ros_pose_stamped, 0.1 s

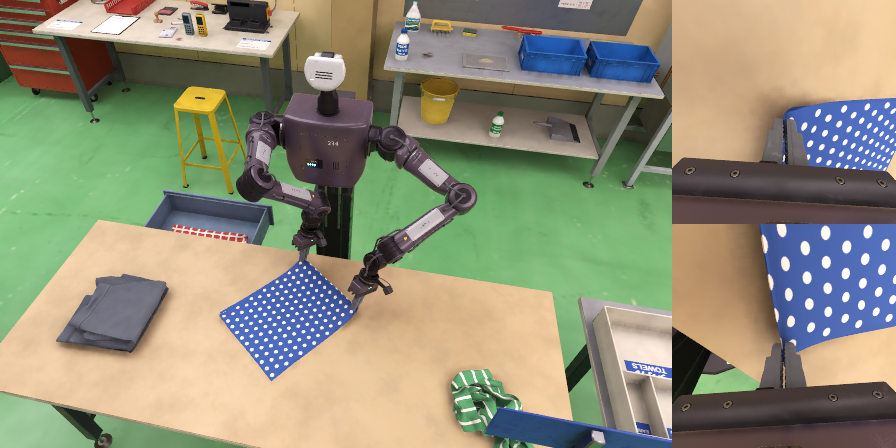R 264 -57 845, 20 -16 -97, 75 -61 26, 3. L 449 177 844, 32 -26 -91, 71 -57 41, 3. Base. Camera 1370 258 2217, -69 -12 -72, -18 98 1
right_pose: {position: {x: 0.2643, y: -0.0569, z: 0.8451}, orientation: {x: 0.895, y: 0.427, z: 0.056, w: 0.118}}
right_gripper: {position: 0.0027}
left_pose: {position: {x: 0.4486, y: 0.1767, z: 0.8440}, orientation: {x: 0.881, y: 0.424, z: 0.089, w: 0.189}}
left_gripper: {position: 0.0026}
base: {forward: 0.0000, left: 0.0000, turn_left: 0.000}

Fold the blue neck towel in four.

right_pose: {position: {x: 0.2639, y: -0.0563, z: 0.8431}, orientation: {x: 0.895, y: 0.427, z: 0.056, w: 0.117}}
right_gripper: {position: 0.0038}
left_pose: {position: {x: 0.4484, y: 0.1770, z: 0.8435}, orientation: {x: 0.881, y: 0.424, z: 0.089, w: 0.189}}
left_gripper: {position: 0.0025}
base: {forward: 0.0001, left: 0.0000, turn_left: 0.000}
